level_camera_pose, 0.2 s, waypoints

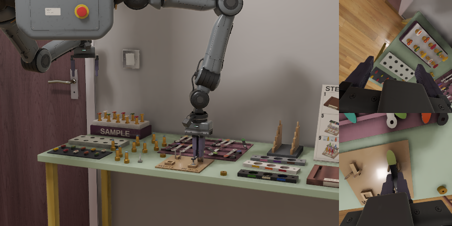R 110 540 1996, 0 100 -1, 92 -1 -39, 12. L -384 299 2481, 0 100 0, 99 0 13, 94. Base. Camera 582, 0 19 98, 100 0 0
R528635749500600499592499461012 L404575870500600500599500513094 B500500500

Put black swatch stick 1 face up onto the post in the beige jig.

R528638749500600499592499461008
